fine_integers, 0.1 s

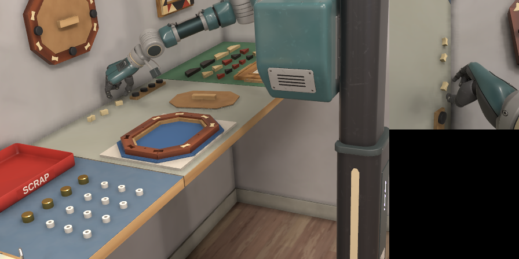R 743 -147 39, 44 -30 -85, 60 80 3, 21, tips 15 21 124, 15 72 125, 6 43 74, -10 40 66, -21 39 59. Base. Camera -379 1159 577, 50 -78 -38, -86 -50 -9
74295,-14743,3896,8317,24551,-1936,2150,1506,2131,12433,1515,7221,12542,611,4340,7393,-979,4007,6585,-2136,3927,5937,0,0,0

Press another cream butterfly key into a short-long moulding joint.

74342,-14645,2512,8122,24660,-1866,1896,1506,2431,12433,1515,6921,12542,588,4369,7374,-981,4013,6570,-2106,3916,5963,-9,-9,0
